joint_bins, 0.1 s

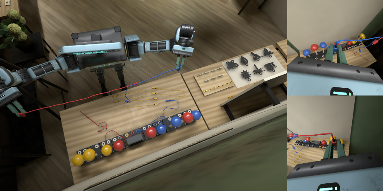R joints 147 60 -57 75 96 -92 -2, 524 -422 1418, 78 37 -50, 43 -90 0, 13. L joints 150 69 -56 87 101 -95 5, 450 434 1413, 79 -35 -50, -41 -91 0, 13. Torso joints 409. Base. Camera 848 85 2208, -33 13 -94, 24 97 5

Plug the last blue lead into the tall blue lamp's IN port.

127 129 128 128 128 128 126 0 128 128 128 127 127 126 127 0 128 128 128 128
